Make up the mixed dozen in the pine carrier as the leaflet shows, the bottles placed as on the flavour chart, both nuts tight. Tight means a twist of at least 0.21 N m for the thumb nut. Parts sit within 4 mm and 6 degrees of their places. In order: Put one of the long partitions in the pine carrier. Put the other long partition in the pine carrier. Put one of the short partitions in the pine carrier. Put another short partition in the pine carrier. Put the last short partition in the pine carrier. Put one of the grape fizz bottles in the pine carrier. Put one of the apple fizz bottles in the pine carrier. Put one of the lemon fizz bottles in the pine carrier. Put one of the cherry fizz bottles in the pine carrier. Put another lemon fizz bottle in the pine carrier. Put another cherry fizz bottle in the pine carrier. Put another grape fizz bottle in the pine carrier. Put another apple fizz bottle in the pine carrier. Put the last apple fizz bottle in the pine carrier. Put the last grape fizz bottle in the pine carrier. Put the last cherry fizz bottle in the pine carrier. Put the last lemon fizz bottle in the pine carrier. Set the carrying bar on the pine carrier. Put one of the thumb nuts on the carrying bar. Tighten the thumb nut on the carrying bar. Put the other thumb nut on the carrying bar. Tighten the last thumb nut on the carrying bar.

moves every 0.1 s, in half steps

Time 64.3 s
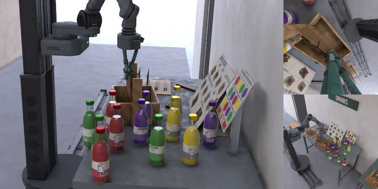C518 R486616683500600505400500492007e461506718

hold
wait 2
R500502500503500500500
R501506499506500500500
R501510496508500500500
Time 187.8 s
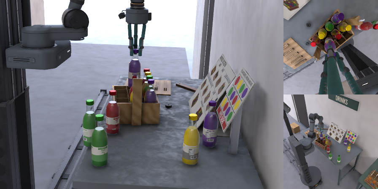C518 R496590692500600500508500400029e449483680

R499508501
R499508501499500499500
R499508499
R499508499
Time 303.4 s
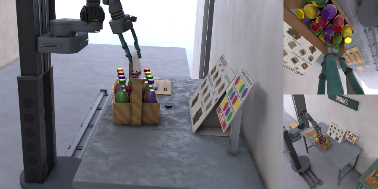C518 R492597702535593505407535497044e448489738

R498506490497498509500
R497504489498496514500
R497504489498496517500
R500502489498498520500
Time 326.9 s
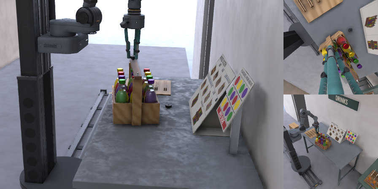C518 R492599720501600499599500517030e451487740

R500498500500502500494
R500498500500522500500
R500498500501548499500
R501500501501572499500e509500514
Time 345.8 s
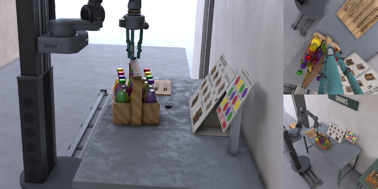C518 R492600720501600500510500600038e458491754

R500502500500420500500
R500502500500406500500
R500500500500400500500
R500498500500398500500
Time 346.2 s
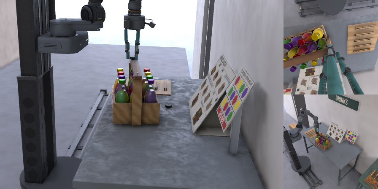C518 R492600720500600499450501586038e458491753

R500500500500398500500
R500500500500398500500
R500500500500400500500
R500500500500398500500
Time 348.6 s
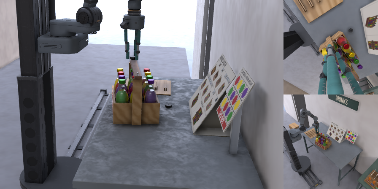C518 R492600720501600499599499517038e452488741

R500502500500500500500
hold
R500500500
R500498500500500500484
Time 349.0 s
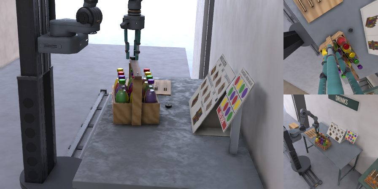C518 R492600720501600499599500517038e452488741

hold
hold
hold
hold
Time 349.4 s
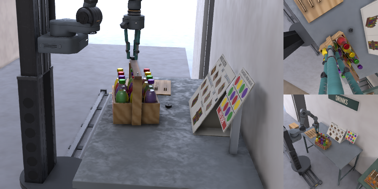C518 R492600720500600499599500517030e452488741

hold
R503500500500512500500
R503500500500536500500
R503500500500562500500
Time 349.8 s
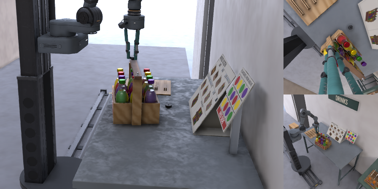C518 R492600720500600499600500505029e452488741

R503500500500586500500
R503500500499600499490e509500520
R503500500499604499500
R503500500499608499500
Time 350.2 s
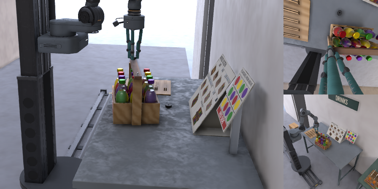C518 R492600720500600499572499431029e454488744

R503500500499610499500
R503500500500608500500
R501500499499608499500
R501502499499608499500
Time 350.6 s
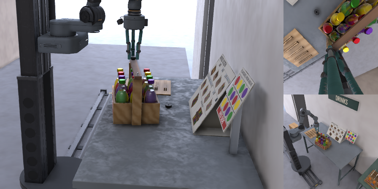C518 R492600720500600499497499400029e455488747

R501502499500606500500
R501502499499606499500
R501502499499608499500
R501502499500608500500
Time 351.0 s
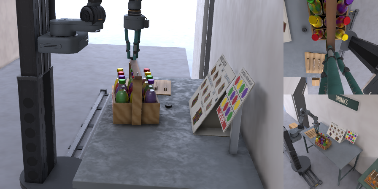C518 R492600720500600500425500434029e456489749

R501502499499606499500
R501502499499606499500
R501502499500608500500
R500502500500608500500
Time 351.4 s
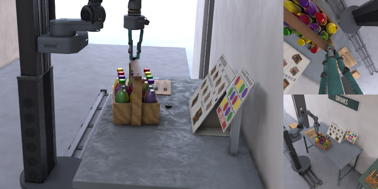C518 R492600720500600500401500510029e457490751

R500502500500606500500
R500502500500602500500
R500502500500594500500
R501502501500580500500
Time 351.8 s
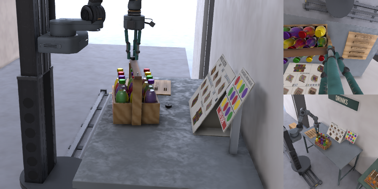C518 R492600720500600500434501575029e458490752

R501502501500560500500
R501502501500540500500
R501502501500520500500
hold
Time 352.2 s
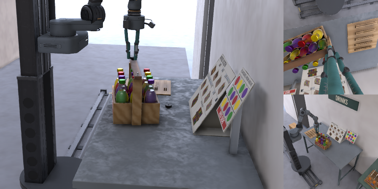C518 R492600720500600500455501589029e458491753

hold
R501502501500516500500
R501502501500534500500
R501502501500540500500
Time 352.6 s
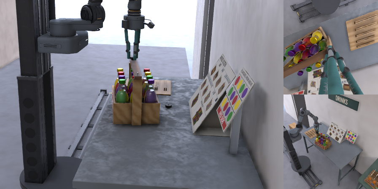C518 R492600720500600500471501596029e458491753

R501502501500540500500
R501502501500540500500
R501502501500538500500
R501502501500524500500
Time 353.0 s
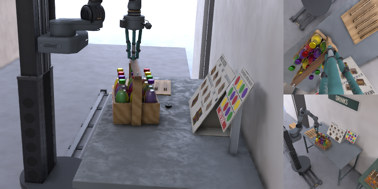C518 R492600720500600500498501600029e458491753

R501502501500510500500
hold
hold
R501502501500502500515
hold
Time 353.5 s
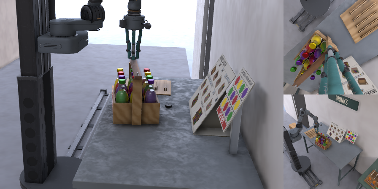C518 R492600720500600500500500600030e458491754

hold
hold
hold
hold
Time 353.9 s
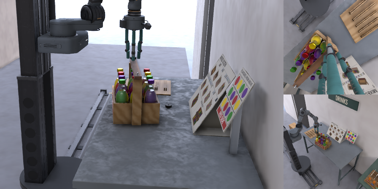C518 R492600720500600499500501600044e458491754

R500486500
R500464500
R501438501
R503416500
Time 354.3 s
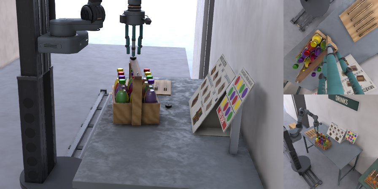C518 R492592720501600499500501600044e455489756

R515426495500488500500
R535464489500470500500
R548498487501458501500
R546518486501450501500
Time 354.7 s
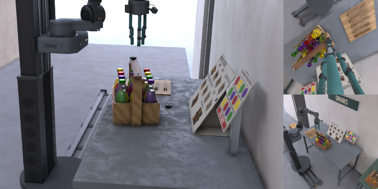C518 R497582719501600499486501599044e456489755

R538524489500448500500
R532526492501448499500
R531526491501450499500
R529528489500450497500
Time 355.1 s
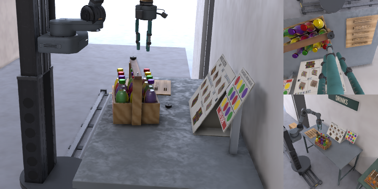C518 R506588716500600500445500583044e463493749

R530528492500450497500
R528528494500450500500
R527530492500450500500
R528530491500448497500
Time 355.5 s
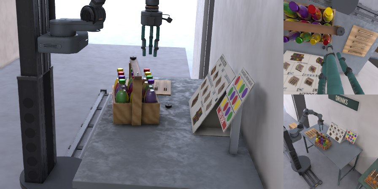C518 R513595714499600500417500555044e470496745

R527530492500450497500
R527532492499450499500
R528534491500450500500
R530536492501448499500
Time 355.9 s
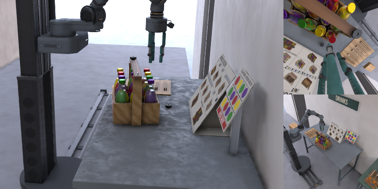C518 R519602712499600500402499519044e476500741

R530540492501450499500
R530542492500450497500
R531546491500450497500
R535552489499450499500
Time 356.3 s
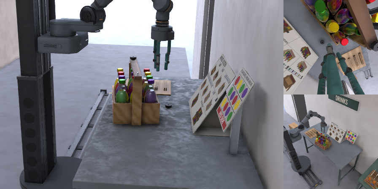C518 R526612711500600500402500480044e483507736

R539564488499450499500
R542580488501450499500
R541590489501462499500
R534596491500482497500
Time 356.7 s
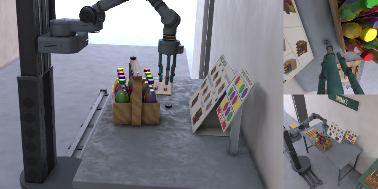C518 R534629708499600500415499447044e493520730

R520588494
R508570497
R501548499
R500526500
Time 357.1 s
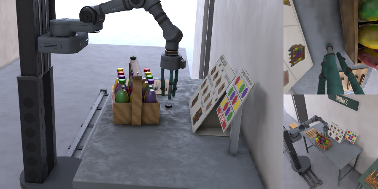C518 R537644707499600500416500445044e498532728

R500512500499500499500
hold
R500500500
hold
hold
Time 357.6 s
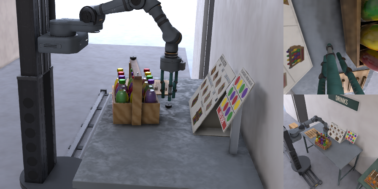C518 R537646707500600500416500445044e499533728

hold
R501518501
R500536503
R502546504
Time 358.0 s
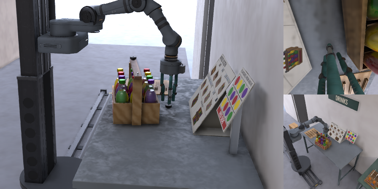C518 R537651707500600500416500445044e500536728

R503544503
R501532501
R501518501
hold
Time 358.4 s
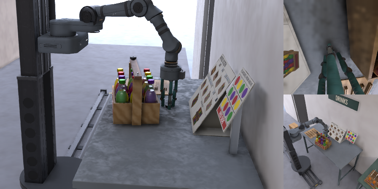C518 R538658708500600500416500445044e501541727

hold
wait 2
R500500500500500500460
R500500500500500500460
R500500500500500500460
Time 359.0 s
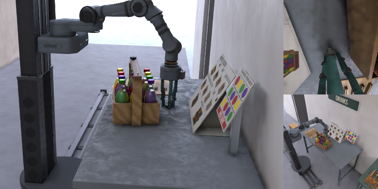C518 R538657708500600500416500445037e501541727

R500500500500500500463
hold
hold
R500488500
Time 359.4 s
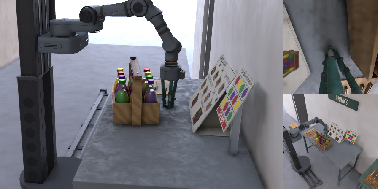C518 R538657708500600500416500445029e501541727

R500464500
R500438500
R497418500
R494400494
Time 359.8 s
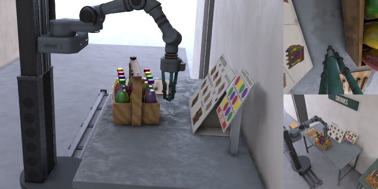C518 R538645708501600499416500445029e499531729

R490392485501496501500
R479394469501486501500
R468404453500468503500
R463418446500456503500
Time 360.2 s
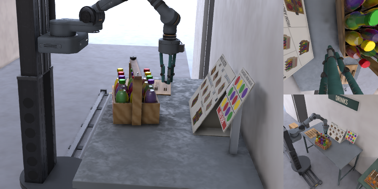C518 R533622702501600499424500435029e490516728

R463434449503450503500
R468446453501448501500
R472452457501448501500
R472458460500450503500
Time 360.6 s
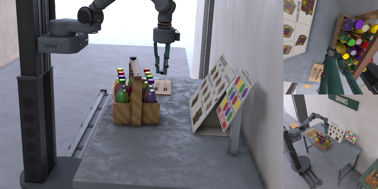C518 R526609691501600500454500411029e482510721

R474460461500450500500
R475462462500450500500
R474466464501450501500
R476468464501450501500
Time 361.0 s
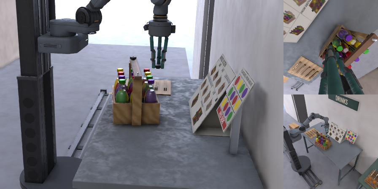C518 R520600683500600500491500400029e476506717

R478470465500450500500
R476470467500450500500
R475470465500450500500
R475472462500450500500
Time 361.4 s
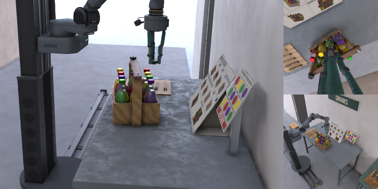C518 R515593675500600500529500404029e471505712

R475474462500448500500
R475474462500448500500
R474474461500450500500
R471474458500450500500
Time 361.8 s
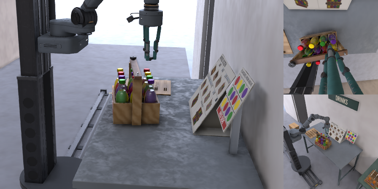C518 R509587667500600500564499423029e466504706

R471474456500450500500
R468478453500452500500
R466482451500454500500
R469492454500466500500
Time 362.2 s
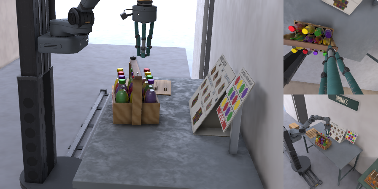C518 R502582657500600500588499452029e461505700

R472506457500480500500
R482516469500492500500
R491514486
R497508497
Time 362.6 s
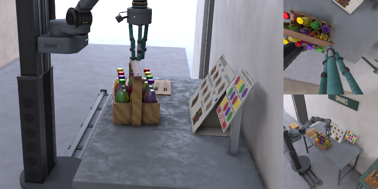C518 R498584650500600500592500460029e459507695

R500504500
hold
hold
hold
